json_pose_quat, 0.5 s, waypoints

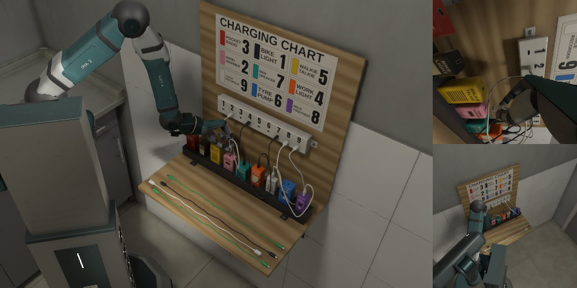R 54 -535 991, -41 -50 -76, 57 -79 22, 0, tips 13 36 124, 16 57 126, 7 45 62. Base. Camera -1005 -290 1989, 73 -14 -67, -19 -98 0
{"arm": {"position": [0.054, -0.535, 0.991], "rotation": [0.201, 0.903, 0.251, -0.284], "gripper": 0.000, "thumb": [0.013, 0.036, 0.124], "index": [0.016, 0.057, 0.126], "middle": [0.007, 0.045, 0.062]}, "base": [0.000, 0.000, 0.000]}

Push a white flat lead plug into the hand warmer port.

{"arm": {"position": [0.054, -0.534, 0.983], "rotation": [0.195, 0.907, 0.247, -0.278], "thumb": [0.016, 0.051, 0.119], "index": [0.019, 0.040, 0.120]}}
